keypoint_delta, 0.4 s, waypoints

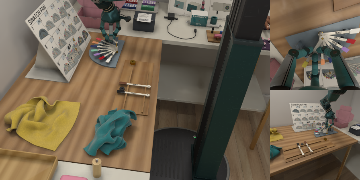R -76 698 1353, 0 100 0, -80 0 -60, 11, tips 0 -15 153, 12 7 152, -12 7 152. Base. Camera 766, 4 60 80, 100 -7 0

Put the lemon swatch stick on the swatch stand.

R500508500490499493508499507t500507497i499496498m501496499 B500500501
